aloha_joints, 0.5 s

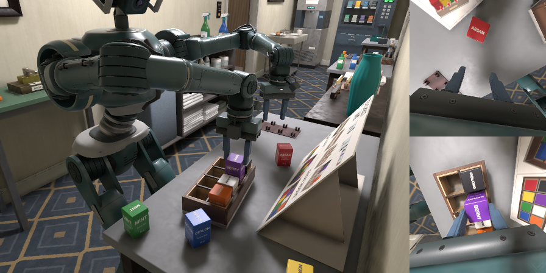R joints 105 14 -108 92 -76 75 -23, 445 -8 123, 0 0 -100, 99 13 0, 46. L joints 109 60 -109 107 -82 85 -3, 439 291 147, 0 0 -100, -74 -67 0, 53. Torso joints 356. Base. Camera 732 -622 516, -48 76 -44, 84 55 2
[1.897, 1.050, -1.901, 1.870, -1.433, 1.483, -0.049, 0.48, 1.830, 0.237, -1.889, 1.608, -1.322, 1.315, -0.402, 0.42, 0.356, 0.000, 0.000, 0.000]

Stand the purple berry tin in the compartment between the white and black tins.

[1.897, 1.051, -1.901, 1.870, -1.434, 1.483, -0.049, 0.48, 1.773, 0.226, -1.924, 1.602, -1.376, 1.265, -0.389, 0.37, 0.356, 0.000, 0.000, 0.000]
